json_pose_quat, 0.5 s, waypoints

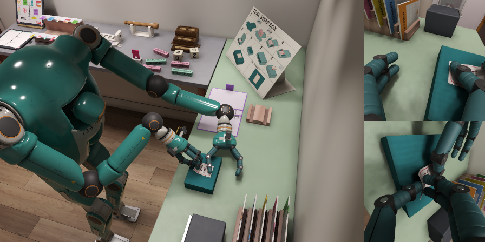R 534 10 63, 67 -5 -74, 74 -5 67, 0, tips 0 -10 144, 12 5 146, -12 5 146. L 636 21 45, 19 -92 -35, -97 -23 7, 85, tips 0 52 146, 12 -50 147, -12 -51 147. Base. Camera 719 -611 989, -24 64 -73, 95 30 -5
{"right": {"position": [0.534, 0.010, 0.063], "rotation": [0.264, 0.682, 0.636, 0.246], "gripper": 0.000, "thumb": [0.000, -0.010, 0.144], "index": [0.012, 0.005, 0.146], "middle": [-0.012, 0.005, 0.146]}, "left": {"position": [0.636, 0.021, 0.045], "rotation": [0.377, 0.658, -0.493, 0.427], "gripper": 0.085, "thumb": [0.000, 0.052, 0.146], "index": [0.012, -0.050, 0.147], "middle": [-0.012, -0.051, 0.147]}, "base": [0.000, 0.000, 0.000]}

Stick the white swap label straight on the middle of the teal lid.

{"right": {"rotation": [0.263, 0.680, 0.638, 0.247], "thumb": [0.000, -0.009, 0.144], "index": [0.012, 0.006, 0.146]}, "left": {"position": [0.632, 0.018, 0.045], "rotation": [0.377, 0.655, -0.496, 0.428], "index": [0.012, -0.051, 0.147]}}
